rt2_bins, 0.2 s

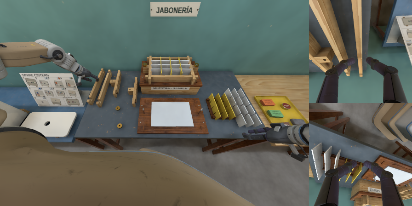R 330 -362 132, 28 19 -94, -58 82 0, 16, tips 0 -16 146, 0 16 147. L 484 573 79, 37 10 -92, -25 97 1, 27, tips 0 22 146, 0 -21 147. Base. Head 15 57. Camera 84 19 603, 52 14 -84, 26 -97 0

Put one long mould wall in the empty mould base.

0 128 128 128 128 128 128 224 128 128 128 128 128 128 127 128 127 128 128 128 199 128 128 128 128 128 128 128 128 128 128 128
